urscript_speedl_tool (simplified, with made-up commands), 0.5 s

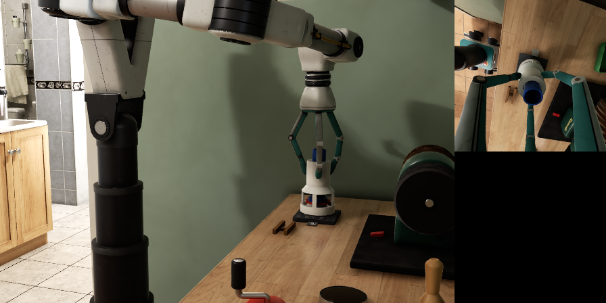R 215 268 1340, 2 100 0, 82 -2 -57, 49, tips 0 -28 198, 28 17 199, -27 17 199. Camera 384, 0 16 99, 100 0 0

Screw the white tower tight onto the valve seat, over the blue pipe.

speedl(in_tool([0.007, 0.002, 0.000, -0.01, -0.03, 2.07]), a=5)
rq_move(204)
set_thumb([0.000, 0.000, 0.000])
set_index([0.000, 0.000, 0.000])
set_middle([0.000, 0.000, 0.000])
